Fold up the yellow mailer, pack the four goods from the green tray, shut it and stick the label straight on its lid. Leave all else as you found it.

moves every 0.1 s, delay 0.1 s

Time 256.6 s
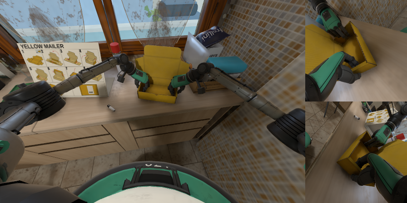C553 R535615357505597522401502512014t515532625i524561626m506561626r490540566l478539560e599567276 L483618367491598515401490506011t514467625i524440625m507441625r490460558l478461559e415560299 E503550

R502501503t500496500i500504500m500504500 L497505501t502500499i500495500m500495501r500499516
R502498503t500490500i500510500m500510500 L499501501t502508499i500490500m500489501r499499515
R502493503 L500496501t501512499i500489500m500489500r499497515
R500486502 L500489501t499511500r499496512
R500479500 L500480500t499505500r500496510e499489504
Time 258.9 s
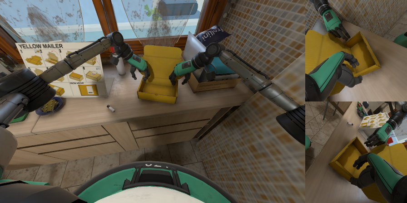C553 R536596356505598521401503511034t515522625i524571626m506571626r490540566l478539560e601561276 L482597365490599510401489505034t515478624i524429625m507429625r490460566l479461559e412551299 E503550

B487523483
B483530477
B480537473
B477542470
B476545467
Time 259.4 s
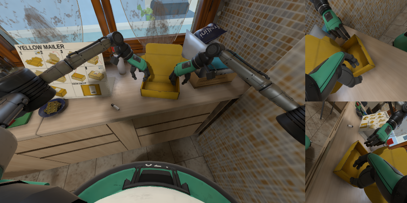C553 R536596356505598522401503511034t515522625i524571626m506571626r490540566l478539560e601561277 L482597366490599510401489505034t515478624i524429625m507429625r490460566l479461559e412551299 E503550

B476546465
B476546466
B476544468
B478540471
B481534474
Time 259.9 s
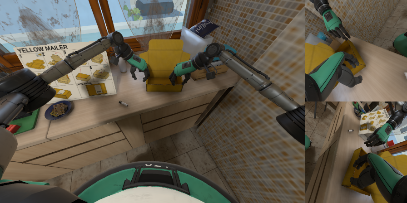C553 R536595357505597522401503511034t515522625i524571626m506571626r490540566l478539560e602561277 L482597366490599510401490505034t515478624i524429625m507429625r490460566l479461559e413552300 E503550

B485527480
B489519486
B494511493
hold
hold
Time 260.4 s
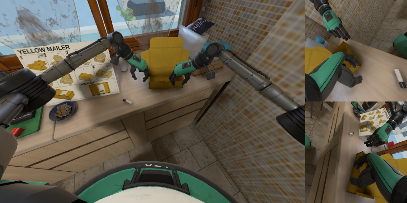C553 R536595357505597522401503511034t515522625i524571626m506571626r490540566l478539560e602561277 L482597366490599510401490505034t515478624i524429625m507429625r490460566l479461559e413552300 E503550

hold
hold
hold
hold
hold
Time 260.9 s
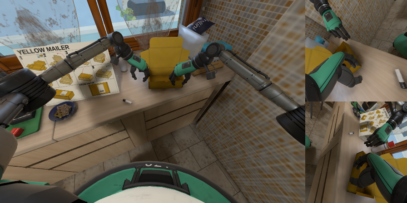C553 R536596356505598522401503511034t515522625i524571626m506571626r490540566l478539560e602561277 L482597366490599510401490505034t515478624i524429625m507429625r490460566l479461559e413552299 E503550

hold
E503500
E521497
E551493
E583488
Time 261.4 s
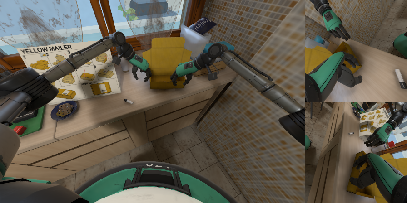C552 R544596354507598521402503518034t515522625i524571626m506571626r490540566l478539560e604561270 L491597366491599511401490512034t515478624i524429625m507429625r490460566l479461559e417552305 E507550

E602486
E601486
E578490
hold
hold
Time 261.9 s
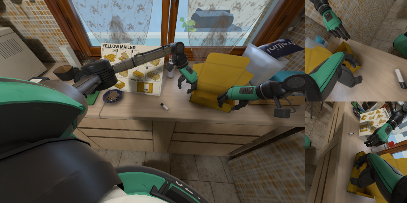C548 R593597322515598516419503559034t515522625i524571626m506571626r490540566l478539560e611562220 L550599356496599514416490553034t515478624i524429625m507429625r490460566l479461559e457553332 E533546

hold
hold
hold
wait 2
R500492481500502501500 L493501498499493499500
R501486462500505501500 L485502496499485499500t500495500i500503500m499502500r500500499l500500499
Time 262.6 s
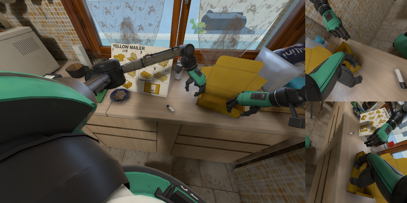C548 R595596317515598516421502561034t515522625i524571626m506571626r490540567l478539560e611562215 L552599354497599513416490553034t515478624i524429625m507429625r490460566l479461559e458553333 E534546

R506485450499511503500 L480502494499481498500t500499500i500502500r501500500l501500500
R509489448498516504500 L480501493499482498500t500498500m500501500
R513493448497518505500 L481503494498482498500t500501500l500500501
R515495450497519505500 L482503495498481498500
R516496451498519506500 L482504495498481498500r499500500
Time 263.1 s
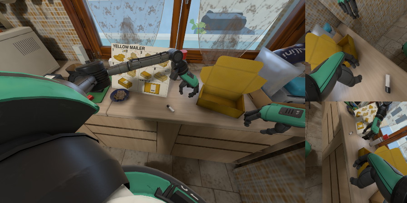C548 R599591292513599510439500579034t515522625i524571626m506571626r490540567l478539560e615555187 L543600352496599510403494523030t515476624i524431625m507431625r491460566l479461560e442554332 E534546

R515495450498519505500 L482505494498482498500
R515494449498518505500 L482506494498482498500
R515494449497518505500 L482507494498482498500
R515495449497518505500 L483509495498482499500
R515495450497519505500e469441461 L484512496498482499500
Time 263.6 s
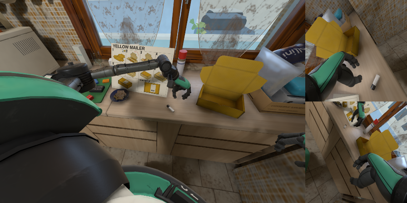C548 R606589266506600503468499595034t515522625i524571626m506571626r490540567l478539560e607529160 L534604349497600505400497491030t515476624i524431625m507430625r490460566l478461560e429554328 E534546

R516495450498519505500e463448464 L486513497498481498500
R515495453498518505500 L487515497498481498500
R510497468499511503500 L489515497499482498500
R504498487499504501500 L490516497499482499500e490501495
L490516498498481499500e492501496
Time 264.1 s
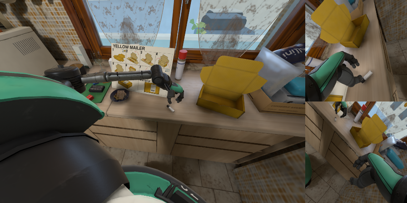C548 R611587248500600501491499600034t515522625i524571626m506571626r490540567l478539560e593512148 L528611347499600502408500460030t515476624i524431625m507430625r490460566l478461560e422555325 E534546

L491517498498482499500
L494519499499489499500
L497520499
L499520499500499500500
R500500500 L500516500
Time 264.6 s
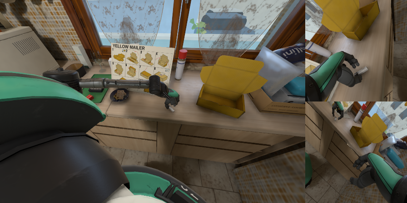C548 R611587248500600500491500600034t515522625i524571626m506571626r490540567l478539560e593512148 L525620346500600500416500445030t515476624i524431625m507430625r490460566l478461560e421557323 E534546

L501509500
hold
L500501500
Lt501497500i500501500m500501500
Lt501493499i500503499m500503499r500500497l501500498
L500501500500499500500t501492499i499504499m500504499
L500500501500494500500t501492498r500500497l501500497
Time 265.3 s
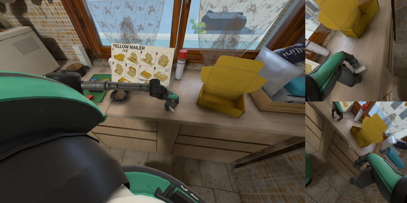C548 R611587248500600500491500600034t515522625i524571626m506571626r490540567l478539560e593512148 L525623346500600500417500445026t515474624i524433625m507432624r490460565l479461559e421558323 E534546

L500499502500488500500t500495499i500503500m500502500r500500497l501500497
L500498502500485500500t500496499m500502500r500500497
L499497502500484500500t500498500i500502500r500500497l501500498
L499498502501484500500t500505502i500499501m500500501r500500504l500500504
L499500502501484500500t499502502i500502501m500503501
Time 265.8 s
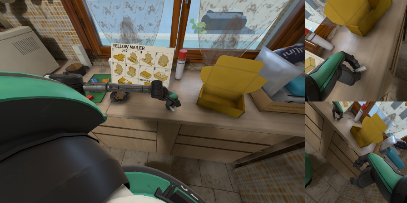C548 R611587248500600500491500600034t515522625i524571626m506571626r490540567l478539560e593512148 L525622347500600500431500428015t516467622i523436624m507436624r490460561l479461555e423561323 E534546

L499502502500485500500t499500502
L499502503500486500500t500505500i500496500m500496500
L500501502500491500500t500505500
L500501500500496500500t500506500
hold
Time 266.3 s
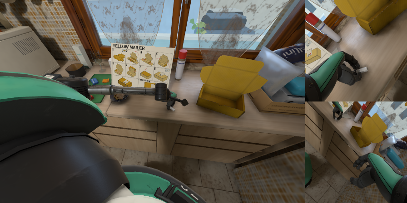C548 R611587248500600500491500600034t515522625i524571626m506571626r490540567l478539560e593512148 L524622348500600500448500415025t515473624i523433625m507433625r490460566l479461560e426564323 E534546

L500499499t500504500
L500489500
L498480502501499500500t501504500i500499500m500499500
L490482509504495499500t501500500
L482493517508491497500t500499500e486491496
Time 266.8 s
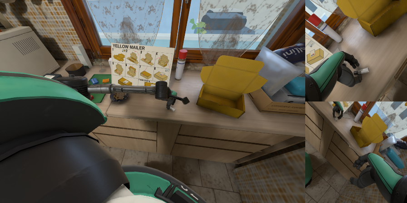C548 R611587248500600500491500600034t515522625i524571626m506571626r490540567l478539560e593512148 L524618349501600501449501414031t515477624i523431625m507431625r490460566l479461560e424562323 E534546

L477501523510488496500e484493494
L478504524511487495500e487496494
L483511524511487495500
L489515526510488496500
L497513525507492498500
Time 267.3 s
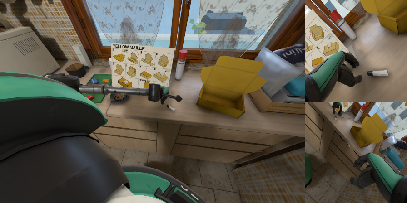C548 R611588248500600500491500600034t515522625i524571626m506571626r490540567l478539560e593512148 L515620361506598519469520407030t515476624i523431625m507431625r490460566l479461560e420562321 E534546

L503505525503497499500
L506503524
L506503526
L506503526
L505501522
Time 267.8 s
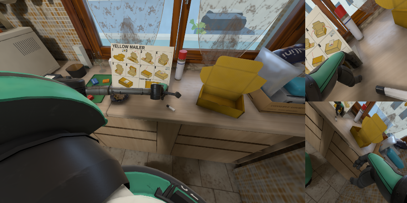C548 R611588248500600500491500600034t515522625i524571626m506571626r490540567l478539560e593512149 L516622374507597523474524407029t515476624i523431625m507432625r490460566l479461560e424564323 E534546

L502494502m499498501
L499486483t500500501
L498486481m500499500
hold
Lm501501500
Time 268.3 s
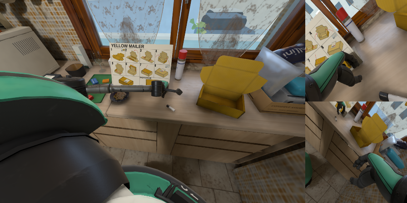C548 R611588248500600500491500600034t515522625i524571626m506571626r490540567l478539560e593512148 L517617372507597523474524407030t515476625i523431625m506430625r490460566l479461560e423563322 E534546

L500500500t500500499m500501500
hold
hold
Le500512494
L501499500e501524488
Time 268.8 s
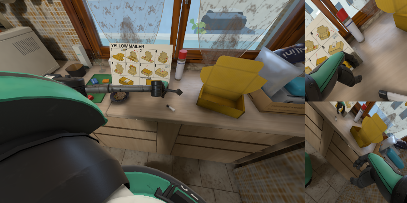C548 R611588248500600500491500600034t515522625i524571626m506571626r490540567l478539560e593512148 L517617372507597523474524407030t515476624i523431625m506431625r490460566l479461560e423564321 E534546

Le502530483
Le503529482
Le504530480
Le507532478
Le510533475
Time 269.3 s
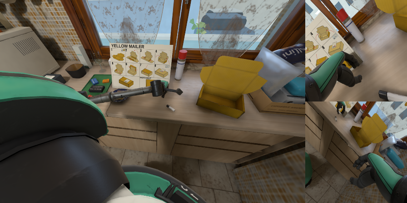C548 R611588248500600500491500600034t515522625i524571626m506571626r490540567l478539560e593512148 L517617372507597523473524407030t515476624i523431625m506431625r490460566l479461560e425579312 E534546

Le513533473
Le517533471
L500500500e521532469
Le525530467
Le528527466
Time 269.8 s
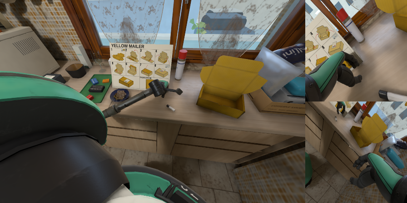C548 R611588248500600500491500600034t515522625i524571626m506571626r490540567l478539560e593512148 L517617372507597523473524407030t515476624i523431625m506431625r490460566l479461560e434595297 E534546

L499500500e532525466
Le535522466
Le538518466
Le530510474
L500500500
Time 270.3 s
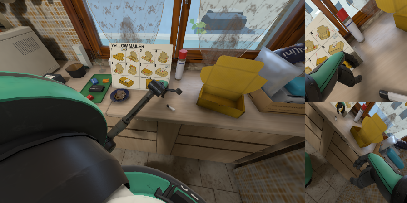C548 R611587248500600500491500600034t515522625i524571626m506571626r490540567l478539560e593512148 L517617371507597523473524407030t515476624i523431625m506431625r490460566l479461560e450605281 E534546

hold
hold
hold
hold
L483486492500499500500t500506500i500494500m500494500e485499500
